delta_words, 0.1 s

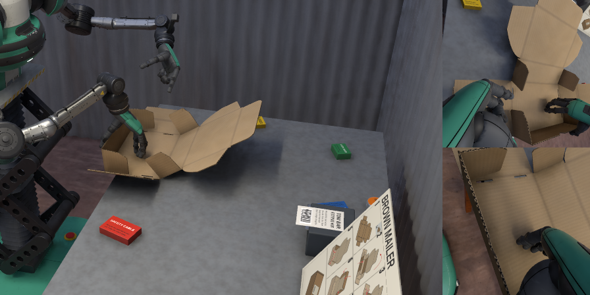R -262 906 1440, -36 92 -17, 83 40 40, 96, tips 15 -8 122, 21 105 125, 4 106 126, -13 107 122, -28 103 103. L -175 795 1696, -50 31 -81, -77 -58 25, 71, tips 15 12 123, 15 -104 124, 6 -44 74, -9 -40 66, -22 -39 59. Base. Camera 1727, 2 53 85, 100 -4 0

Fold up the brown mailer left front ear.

R left 3 down 8 near 2 tipleft 2t499501501i500502500m500505499l500500500 L right 1 down 1 tipaway 0 open 1t500499500i500498500m500501499r500501499l500501499 B500500500
